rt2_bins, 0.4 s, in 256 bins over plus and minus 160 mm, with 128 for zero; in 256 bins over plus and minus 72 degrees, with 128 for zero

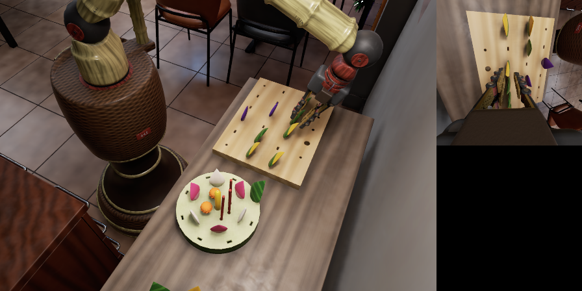R 624 326 952, -29 -11 -95, -89 -34 31, 23. Base. Camera 935 -266 1640, -46 39 -80, 66 75 -1

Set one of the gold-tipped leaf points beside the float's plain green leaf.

0 124 127 115 127 127 127 211 128 128 128
